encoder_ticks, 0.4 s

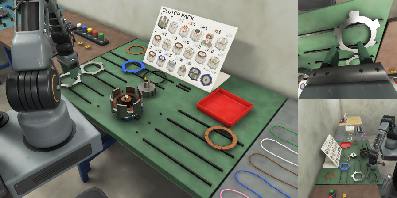R joints -57 41 103 0 36 50, 307 384 61, 0 -1 -100, -13 99 -1, 52. Torso joints 577. Base. Camera -63 -631 703, 50 60 -62, 76 -64 -1
1395,2516,3226,2043,2452,2620,52,577,0,0,2048

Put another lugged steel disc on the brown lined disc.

1370,2553,3168,2047,2470,2642,52,577,0,0,2048
